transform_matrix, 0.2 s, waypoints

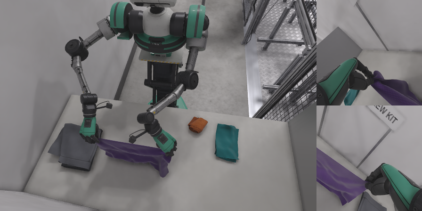R 642 -217 1091, 28 4 -96, 95 13 28, 0, tips 15 44 124, 22 53 126, 3 48 126, -12 47 122, -28 49 110. L 642 153 1092, 8 14 -99, -56 -81 -16, 0, tips 14 -40 125, 22 -51 126, 9 -53 127, -13 -48 121, -28 -49 109. Base. Camera 855 219 1950, -47 -16 -87, -20 98 -8
right matrix: -0.135 0.952 0.275 0.642 0.991 0.129 0.039 -0.217 0.002 0.278 -0.961 1.091; gripper: 0.000; thumb: 0.015 0.044 0.124; index: 0.022 0.053 0.126; middle: 0.003 0.048 0.126; ring: -0.012 0.047 0.122; little: -0.028 0.049 0.110
left matrix: 0.825 -0.560 0.080 0.642 -0.565 -0.813 0.139 0.153 -0.013 -0.159 -0.987 1.092; gripper: 0.000; thumb: 0.014 -0.040 0.125; index: 0.022 -0.051 0.126; middle: 0.009 -0.053 0.127; ring: -0.013 -0.048 0.121; little: -0.028 -0.049 0.109
base: 0.000 0.000 0.000

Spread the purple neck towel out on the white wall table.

right matrix: -0.136 0.948 0.288 0.627 0.991 0.127 0.049 -0.216 0.009 0.292 -0.956 1.073; thumb: 0.020 0.080 0.102; index: 0.019 0.028 0.114; middle: 0.005 0.036 0.119; little: -0.028 0.050 0.109
left matrix: 0.851 -0.522 0.064 0.627 -0.526 -0.841 0.125 0.152 -0.012 -0.140 -0.990 1.074; thumb: 0.020 -0.081 0.102; index: 0.018 -0.026 0.113; middle: 0.005 -0.038 0.119; ring: -0.013 -0.047 0.121; little: -0.027 -0.049 0.109
